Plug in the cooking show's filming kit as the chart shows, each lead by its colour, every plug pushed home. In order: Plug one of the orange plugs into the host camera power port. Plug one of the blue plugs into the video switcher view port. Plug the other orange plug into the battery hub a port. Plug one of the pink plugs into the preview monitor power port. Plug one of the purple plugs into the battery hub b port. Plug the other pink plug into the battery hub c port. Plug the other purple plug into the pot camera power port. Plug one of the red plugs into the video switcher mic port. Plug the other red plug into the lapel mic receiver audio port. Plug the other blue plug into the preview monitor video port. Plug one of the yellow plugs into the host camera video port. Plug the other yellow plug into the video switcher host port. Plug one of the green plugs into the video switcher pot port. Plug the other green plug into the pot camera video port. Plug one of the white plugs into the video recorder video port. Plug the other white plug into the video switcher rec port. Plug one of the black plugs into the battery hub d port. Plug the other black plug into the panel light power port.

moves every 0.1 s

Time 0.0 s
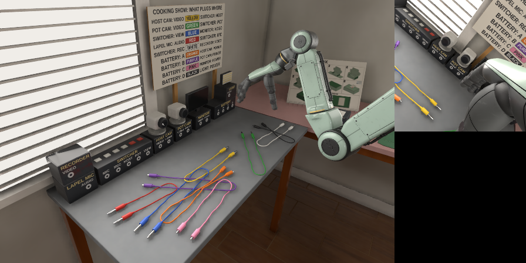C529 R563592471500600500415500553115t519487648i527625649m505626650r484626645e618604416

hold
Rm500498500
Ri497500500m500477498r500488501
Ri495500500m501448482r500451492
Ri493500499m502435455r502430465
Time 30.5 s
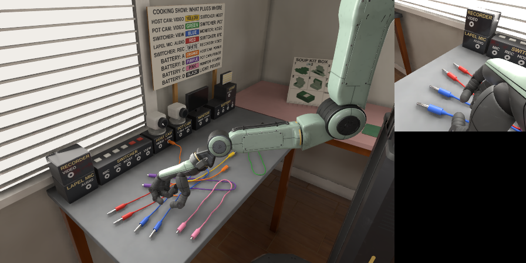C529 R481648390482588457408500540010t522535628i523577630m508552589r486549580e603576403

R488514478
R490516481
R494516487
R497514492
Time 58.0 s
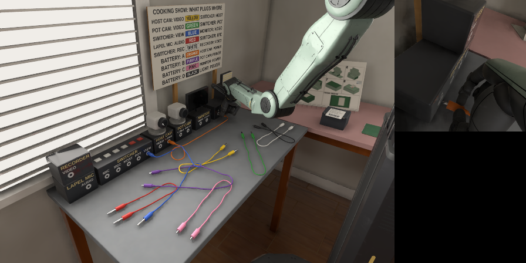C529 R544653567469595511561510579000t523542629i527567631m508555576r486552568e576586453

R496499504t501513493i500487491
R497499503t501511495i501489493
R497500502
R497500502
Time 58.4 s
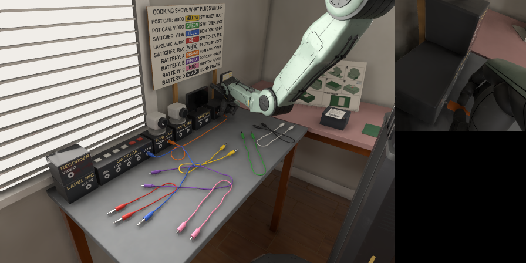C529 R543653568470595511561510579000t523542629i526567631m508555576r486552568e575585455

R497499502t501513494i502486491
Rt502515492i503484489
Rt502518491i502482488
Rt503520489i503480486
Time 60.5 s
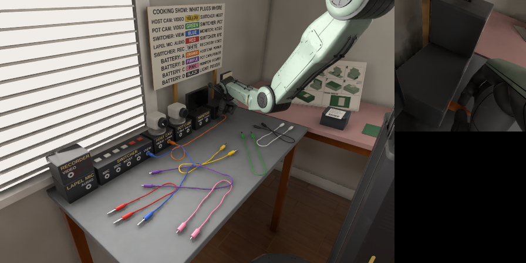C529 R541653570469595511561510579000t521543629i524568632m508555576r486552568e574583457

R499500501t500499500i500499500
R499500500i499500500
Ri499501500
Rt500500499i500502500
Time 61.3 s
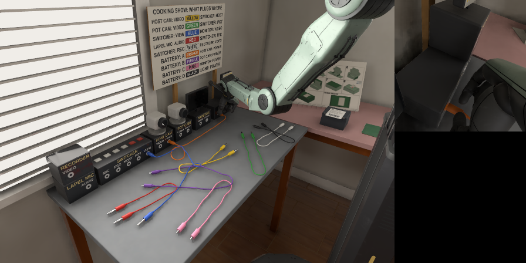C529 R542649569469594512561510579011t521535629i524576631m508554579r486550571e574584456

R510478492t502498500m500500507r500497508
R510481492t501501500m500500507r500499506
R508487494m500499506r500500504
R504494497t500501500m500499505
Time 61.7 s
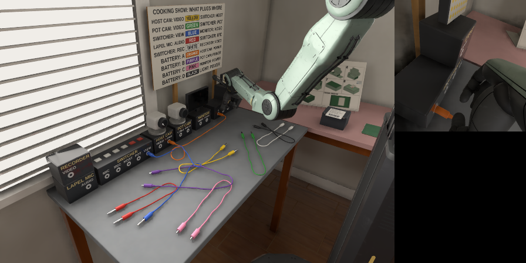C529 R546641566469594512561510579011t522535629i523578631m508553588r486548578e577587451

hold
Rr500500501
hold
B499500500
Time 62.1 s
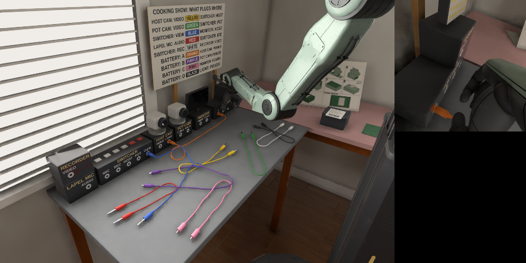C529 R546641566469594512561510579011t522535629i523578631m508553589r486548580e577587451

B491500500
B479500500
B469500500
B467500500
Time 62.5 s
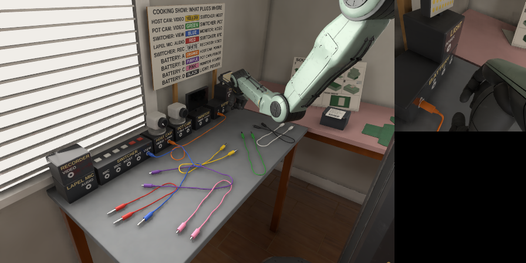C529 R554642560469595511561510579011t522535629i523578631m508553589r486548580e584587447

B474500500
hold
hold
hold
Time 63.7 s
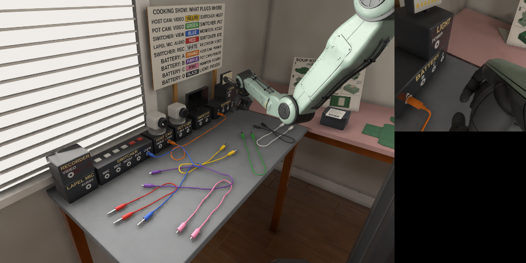C529 R558641557469594511560510579011t522535629i523578631m508553589r486548580e590587444

R494498481500495501500
R489498471500492501500
R486498463500489500500
R485498457500488500500
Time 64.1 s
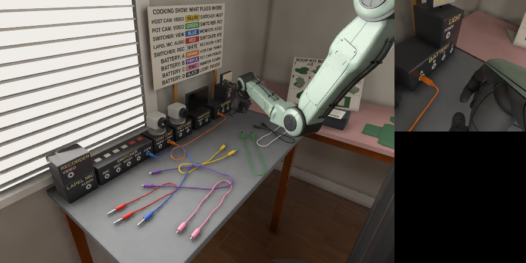C529 R553640543468594507549510587011t522535629i523578631m508553589r486548580e592593433

R483498453500487501500
R483498452500486501500
R483499452499486501500
R483500452499486501500
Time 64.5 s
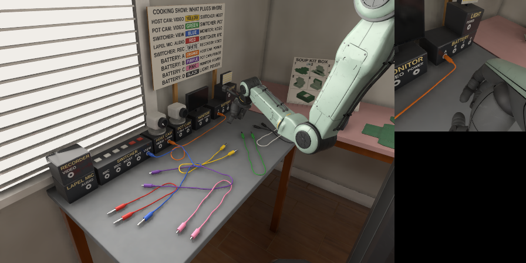C529 R546640521466594501530510595011t522535629i523578631m508553589r486548580e597598416

R482500452499485501500
R482499452499485502500
R482499452499486502500
R482500451498486501500
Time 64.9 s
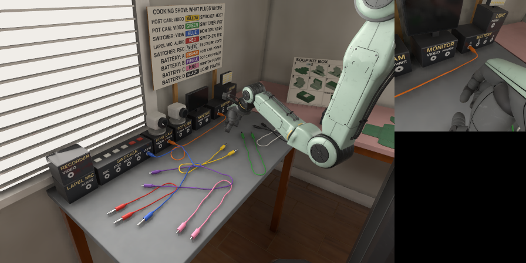C529 R538639499466594493509511599011t522535629i523578631m508553589r486548580e603601402

R482500452498485500500
R482500452498485500500
R482501452498485500500
R482500452497485500500
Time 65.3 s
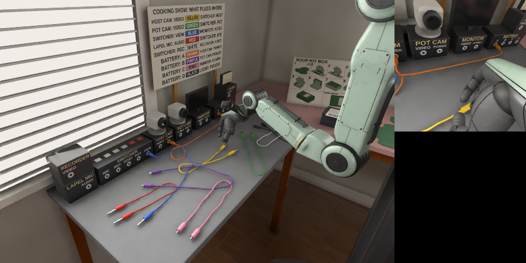C529 R530639477469594484487512598011t522535629i523578631m508553589r486548580e609601393

R482500452497485499500
R481500452497485499500
R481501452496485499500
R481500453496485498500
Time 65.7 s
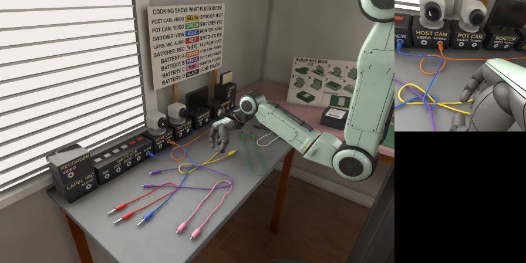C529 R523639455477594474465516592011t522535629i523578631m508553589r486548580e615601389

R481501452496485498500
R480501452496485498500
R481501452496485498500
R481501452497485500500
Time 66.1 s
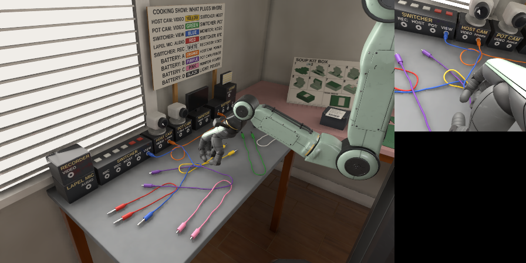C529 R515639433487593467446522582011t522535629i523578631m508553589r486548580e617600390

R481501451497486501500
R481502451498486502500
R482503452498486503500
R483504452498486504500
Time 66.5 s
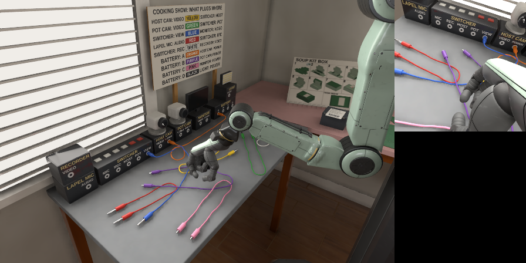C529 R508640412492592463430521568011t522535629i523578631m508553589r486548580e618600392

R482506452499487505500
R484509457499489505500
R486511464499490505500
R489510475499493504500
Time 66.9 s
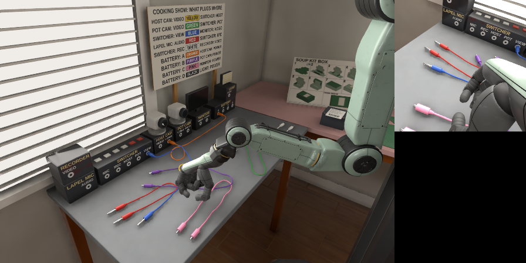C529 R501644394492592462418516555011t522535629i523578631m508553589r486548580e618600394

R492508485499496503500
R496505493
R499502498500500501500
R500501500500500501500
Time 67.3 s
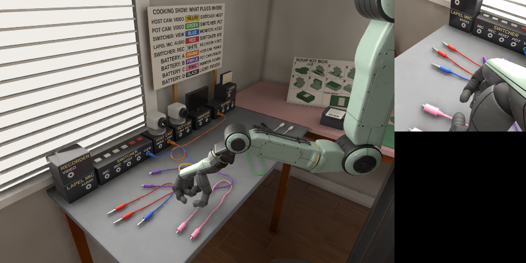C529 R500646391491592461417514553011t522535629i523578631m508553589r486548580e618600395

hold
hold
Rt500498500i500501500
Rt500495500i499505499
Rt500491500i499508499
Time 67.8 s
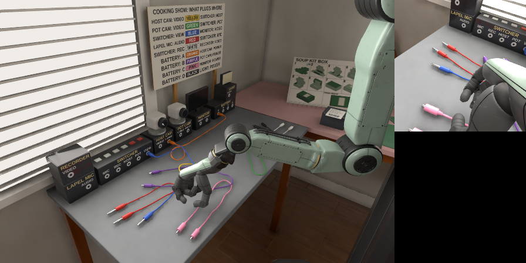C529 R500646391491592461416514553015t522532629i523581631m508553589r486548580e618600395

Rt500489500i499510499
Rt498489505i498511505
Rt497489511i497511511
Rt496490515i498509514
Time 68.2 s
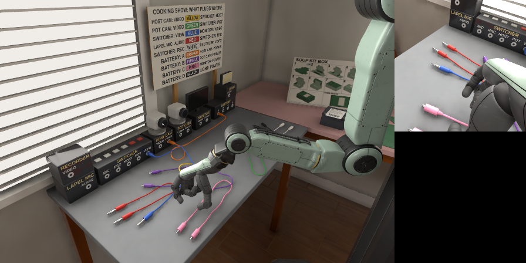C529 R500646391491592461416514553037t520518637i520595639m508553589r486548580e618600395

Rt499491514i499510514
Rt501493509
Rt502496504
hold
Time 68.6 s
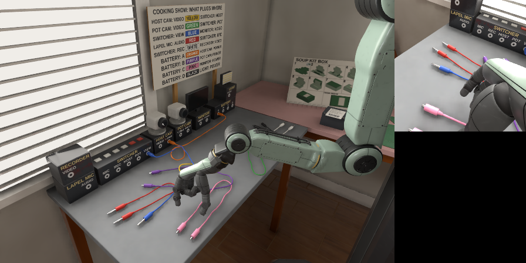C529 R500646391491592461416514553049t520510649i520603650m508553589r486548580e618600395

hold
hold
Rt499499500
R500500499
R502499492502500498500
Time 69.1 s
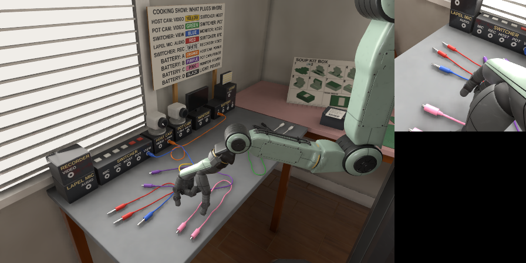C529 R500646391491592461416514553050t519509649i520603650m508553589r486548580e618600395

R504499483504500495500
R506501473507499492500
R508502466508498490500
R508504467508498491500
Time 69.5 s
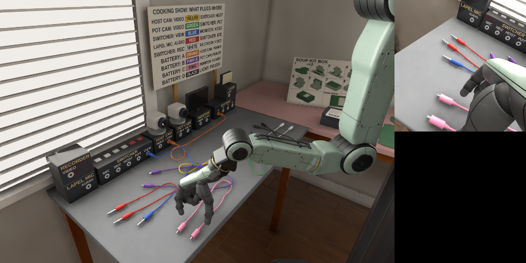C529 R503647380501595470418518554050t519509649i520603650m508553589r486548580e614601396

R506506472506498492500
R505507480503499495500
R502506489501499498500
R502507494
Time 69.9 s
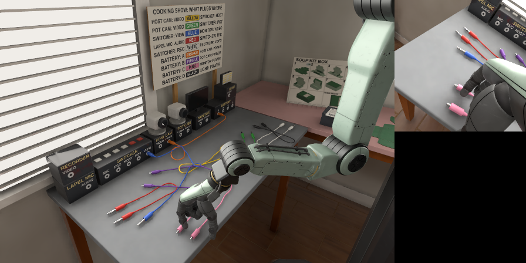C529 R506650371509597477418520554050t519509649i520603650m508553589r486548580e610601396

R501506496500500499500
R501505498
R499503500
R495502503
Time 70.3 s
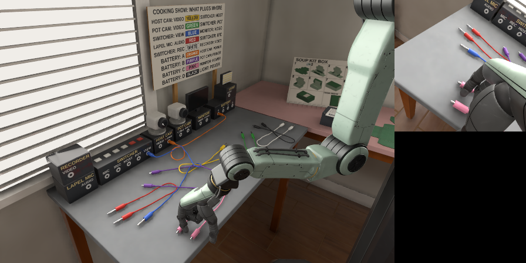C529 R506652370510597477418521554050t519509649i520603650m508553589r486548580e609601396

R492501506
R490501507
R491500506
R495495504i499503500
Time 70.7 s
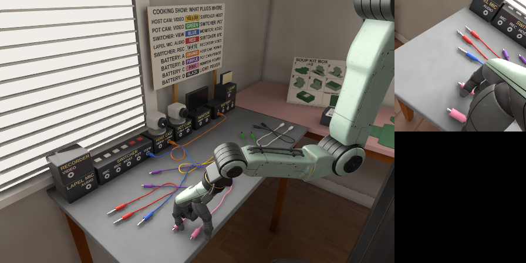C529 R502652373510597477418521554049t519509649i520601650m508553589r486548580e607601395

R500491501
R501493499i500501500
Ri500499500
hold
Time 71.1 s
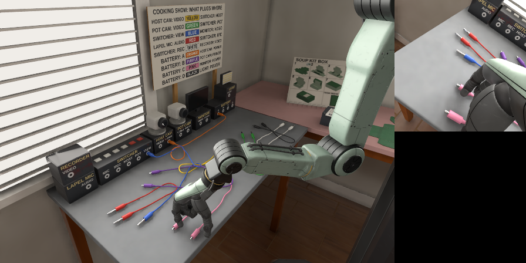C529 R502649373510597477418521554050t519509649i519604650m508553589r486548580e606601395

hold
hold
hold
R500498508498500502500t500504497i500497498
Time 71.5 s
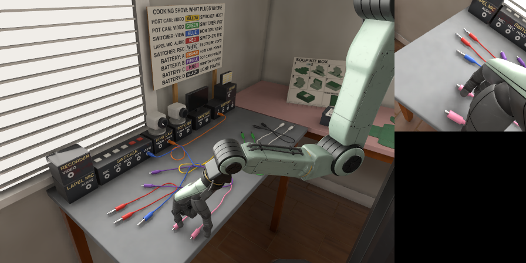C529 R502649373510597477418521554050t519509649i519603650m508553589r486548580e606601395

R499496517497500505500t501508490i501494492
R499494526495501508500t502511483i501492487
R499493531494502509500t502509483i502491483
R498494531494502510500t502508489i502491488
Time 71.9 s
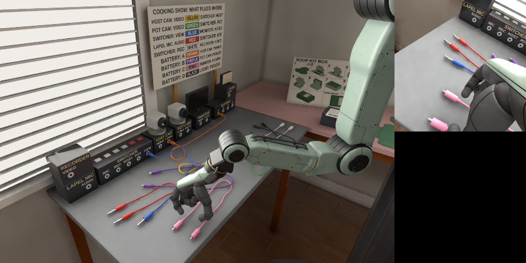C529 R501647383500595470417517553033t521521633i521593637m508553589r486548580e614601396

R497496528495502510500t501509496i502491494
R496501519497501507500t500510499i501490499
R496504510498500504500t500508500i501495500
R497503504499500502500i501495500
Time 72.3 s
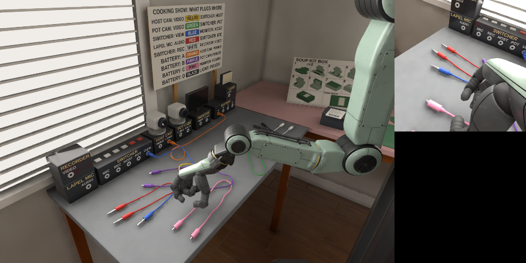C529 R499647392489593464416511553017t522531629i523581631m508553589r486548580e618600395

Rt501500500i500496500
Rt500499500i500496500
Rt500501500
hold
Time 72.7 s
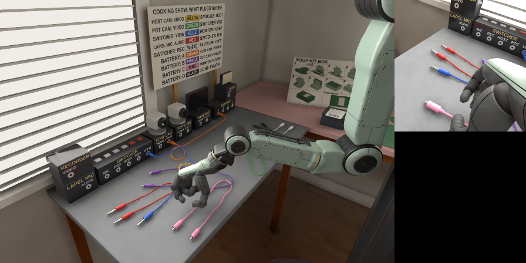C529 R498647392489592464416511553014t522532629i523578631m508553589r486548580e618600395

R499501499500501501500t500503499i501496499m500500499r500500499
R495504493500502502500t500502500i500499500m499500500r501500500
R491509487501504502500t500502499i500498499r500500499
R488516483501506503500t500501500i500502500m500500501r500500501
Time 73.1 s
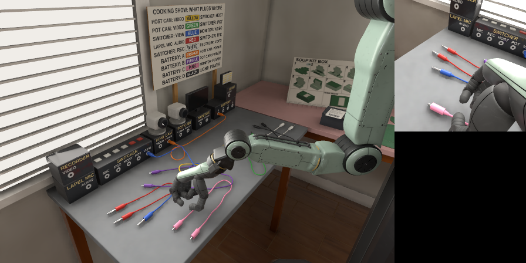C529 R496649389485592465418508556010t522535629i524576630m507553589r487549579e618600395

R487521481500506504500
R490519486500504503500
R495515493
R498512496500501501500
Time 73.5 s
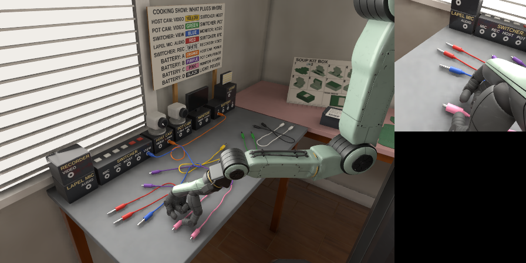C529 R492657383480592466421505561010t522536628i524577630m508553590r487548580e615601396

R499509498
R499504499
hold
hold
hold
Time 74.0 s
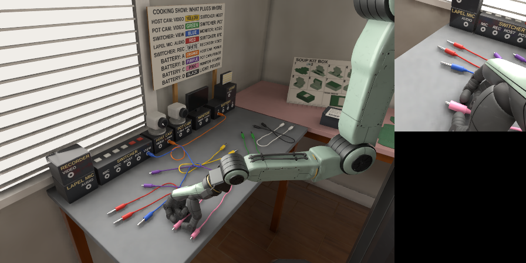C529 R491659382479592466422505562010t522536628i524577630m508553590r487549580e615601396

Rt500503500i500497500
Rt500505500i500495500
hold
Ri501495500
Ri501495500
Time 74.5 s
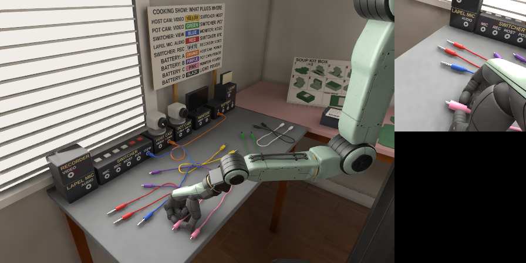C529 R491659382479592466422505562003t523540628i524572630m508553590r487548580e615601396

hold
Rt500501499i500497499r500500499
Rt501510494i501490494m500500497r500500497
Rt502518490i503484490m500499496r500500496
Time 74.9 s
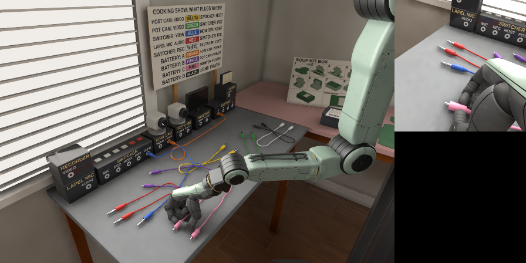C529 R491659382479592466422505562000t522541628i524569630m508553589r487549579e615601396

Rt503520489i504482488
Rt503521489i504481489m500500496r500500496
Ri504480488m500500496
Rm500500496r500500497
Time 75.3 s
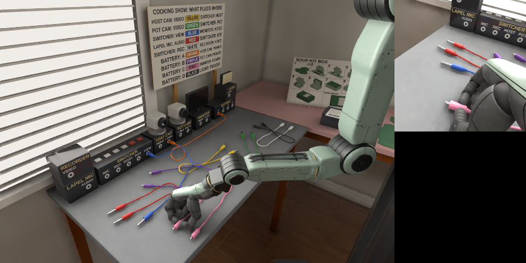C529 R491659382479592466422505562000t523543628i525568630m508552584r487549574e615601396

Rt502519490i504481489m500500496r500501497
Rt501515492i503485491m500500496r500501497
Rt501511495i502489494m500500496r500501497
R500498500t501509496i502491495m500500497r500501497
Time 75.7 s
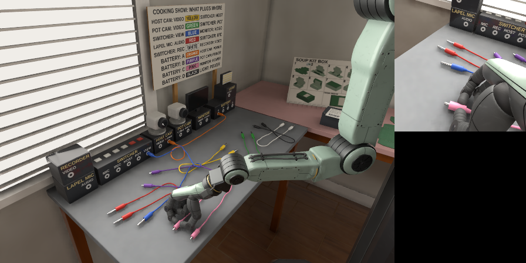C529 R491659382479592466422505562000t523542628i526568630m508552579r487550571e615601396

R500493500i501491495m500501497r500501497
R500484500500502499500
R500475501500504499500t501510495i501490494m500502498r500502498
R503472509499507499500t501512494i501489493r500501499
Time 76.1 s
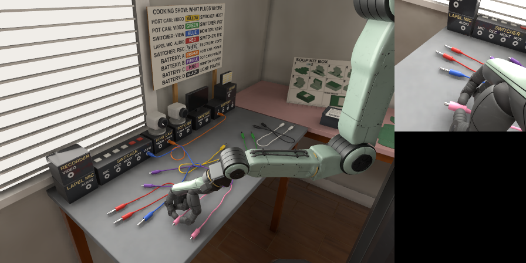C529 R491652383478592467424505564000t522542628i525568630m508554576r487551567e615601396

R507473524499510498500t502514493i502487492m500501500
R511477537499512498500t502516492i503485491
R514483545499514497500t503518490i504483489
R517489548500514496500t503520489i504481488
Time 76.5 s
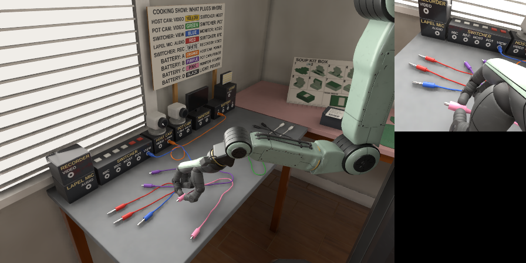C529 R496642397475592469437509577000t523542628i525568630m508555576r487552567e617601396

R517494549500514497500t503521488i504480487
R517497549500514497500t503523487i505479486
R517497549500514497500
R518498549500514497500
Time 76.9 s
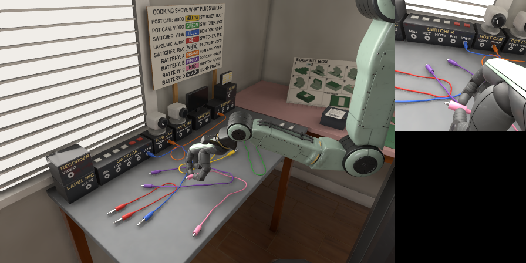C529 R503640419473593473454512588000t523543628i524568631m508555576r487552567e619600393

R518499549500514498500
R518499549501514499500
R518499550501514499500
R518500550501514500500
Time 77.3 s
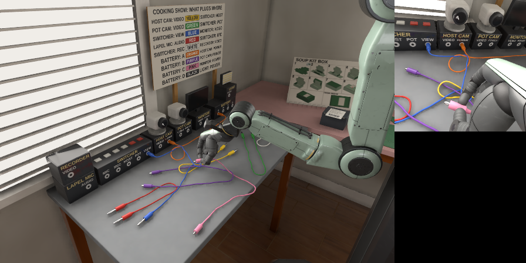C529 R511639441470593478474514596000t523543628i524568631m508555576r487552567e617600391

R518501549501514500500
R519501549500514500500
R519501549500514500500
R518501549501514500500
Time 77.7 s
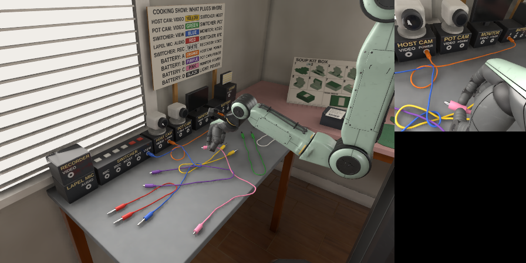C529 R518639463465592484494515599000t523543628i524568631m508555576r487552567e612601392

R517501549501514500500
R517501549500514500500
R517501549500514500500
R517501550500514500500
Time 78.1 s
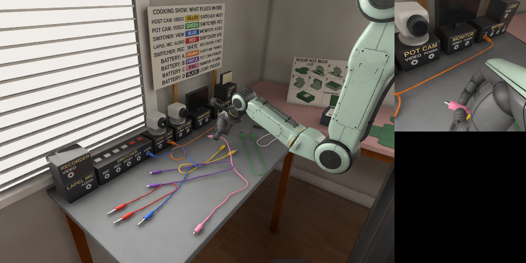C529 R526639485461592491515516598000t523543628i524568631m508555576r487552567e605601398

R517501550500514500500
R516502550500514500500
R515503550500514499500
R514504551500514499500
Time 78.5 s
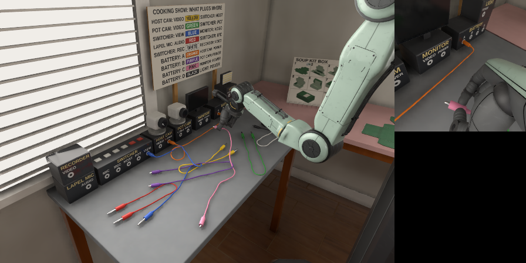C529 R532640508460592497534518592000t523543628i524568631m508555576r487552567e597600410

R512505551500514500500
R509508550500514500500
R505512550500513500500
R500517543500512500500
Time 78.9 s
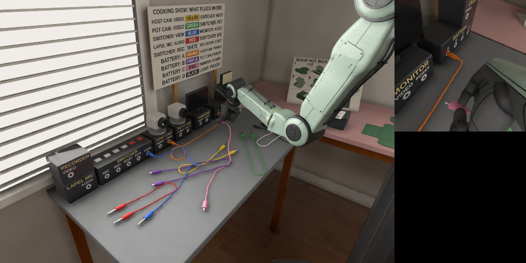C529 R536644530459591504552519583000t523543628i524568631m508555576r487552567e590595426

R494523532499511500500
R490522521499509500500
R489515513
R491508507501502499500
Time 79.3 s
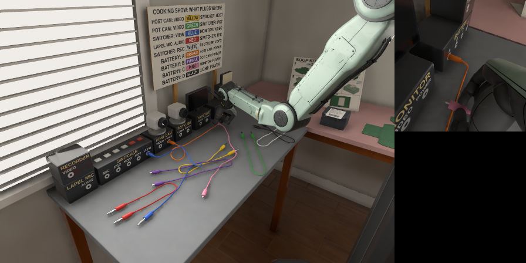C529 R532653541460591507562521576000t523543628i524568631m508555576r487552567e583589437

hold
Rt503520489i505480487
Rt502516492i504483490m500500499r500501499
Rt502512495i503487493m500500498
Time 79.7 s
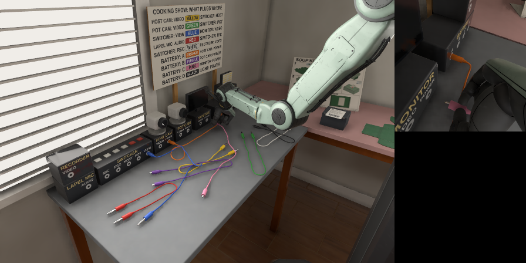C529 R531653541461592508562520575000t523543628i524568631m508555575r487552567e582589437

R496500505t501510496i502489494m500500499
R489500512500500501500
R486499514500499501500m500500501r500499501
R490499510t502512494i503488493
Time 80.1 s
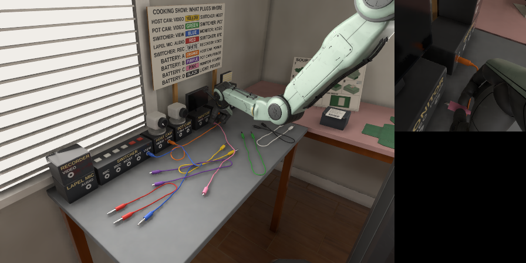C529 R527654545460591508562521576000t522542629i524568631m508555574r487552566e579585442

R494499505t502514493i503486492
R496499503t502515492i503485491
R497499503t502516492
R497500503t503517491i501483490
